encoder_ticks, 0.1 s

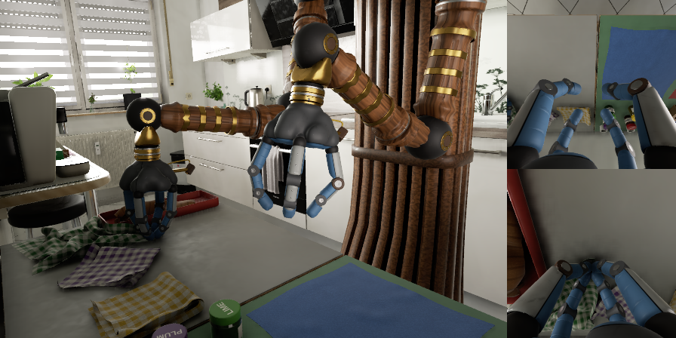R joints -36 31 48 77 -22 -95 -55, 741 -168 779, 6 0 -100, 71 70 4, 5, tips 0 -12 179, 12 0 179, 0 13 179, -13 0 179. L joints -41 6 35 120 -6 -110 -42, 604 186 898, 26 0 -97, -68 71 -18, 60, tips 0 40 179, 40 0 179, 0 -40 179, -40 0 179. Torso joints 433. Base. Camera 1007 630 1100, -58 -79 -22, -80 60 -5
1634,2402,2590,2928,1800,969,1420,5,0,-12,179,12,0,179,0,13,179,-13,0,179,1584,2122,2444,3417,1978,796,1565,60,0,40,179,40,0,179,0,-40,179,-40,0,179,433,0,0,2048

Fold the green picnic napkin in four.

1613,2382,2594,2951,1810,952,1434,5,0,-13,179,12,-1,179,0,12,179,-12,0,179,1584,2122,2444,3417,1977,796,1565,60,0,40,179,40,0,179,0,-40,179,-40,0,179,433,0,0,2048
